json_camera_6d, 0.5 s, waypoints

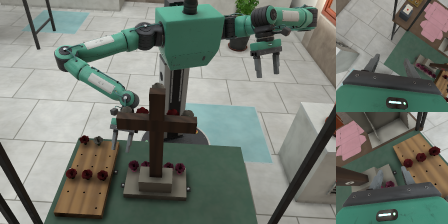R -199 152 1128, -16 98 -9, -96 -14 26, 54. L 386 -151 1038, 16 96 22, -92 23 -32, 72. Base. Camera 1845, 4 -76 -65
{"right": {"position": [-0.199, 0.152, 1.128], "rotation": [-0.239, -0.129, -0.962, -0.957, -0.137, 0.256], "gripper": 0.054}, "left": {"position": [0.386, -0.151, 1.038], "rotation": [0.358, 0.147, -0.922, -0.920, 0.226, -0.321], "gripper": 0.072}, "base": [0.000, 0.000, 0.000]}

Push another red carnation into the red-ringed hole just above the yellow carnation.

{"right": {"position": [-0.278, 0.245, 1.148], "rotation": [-0.256, 0.209, -0.944, -0.953, -0.220, 0.210], "gripper": 0.054}, "left": {"position": [0.386, -0.151, 1.038], "rotation": [0.358, 0.147, -0.922, -0.920, 0.226, -0.321], "gripper": 0.072}, "base": [0.000, 0.000, 0.000]}
